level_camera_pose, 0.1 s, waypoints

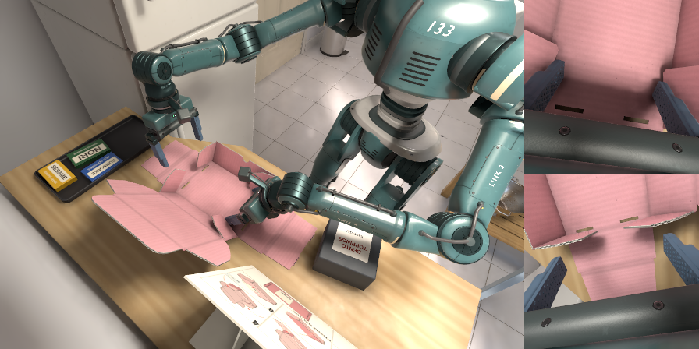R -172 541 514, 15 98 -12, -58 -1 -81, 109. L -10 629 406, -48 80 35, 59 0 81, 100. Base. Camera 647, 4 78 63, 100 -6 0
R457635378515598488442499419109 L498657351452580535559500581100 B500500500

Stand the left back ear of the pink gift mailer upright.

R459638375 L498659351452581533558501581100
